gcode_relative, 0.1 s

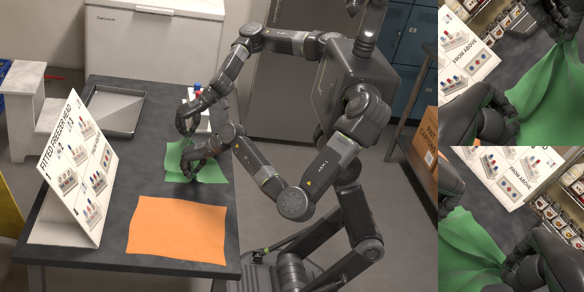R 498 -99 72, 7 3 -100, 95 30 8, 1, tips 15 30 124, 20 45 124, 4 47 125, -12 47 122, -28 49 110. L 469 72 33, 5 -1 -100, -98 21 -5, 0, tips 15 -36 124, 21 -50 125, 4 -49 125, -13 -47 121, -27 -49 110. Base. Camera 566 1407 1033, -11 -83 -55, -99 4 14

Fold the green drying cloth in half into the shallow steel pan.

T1 G91 G1 X0.0 Y0.0 Z0.0 A0.0 B0.0 C0.0 S0.0
T2 G91 G1 X1.8 Y2.6 Z12.7 A0.0 B0.0 C0.0 S0.5
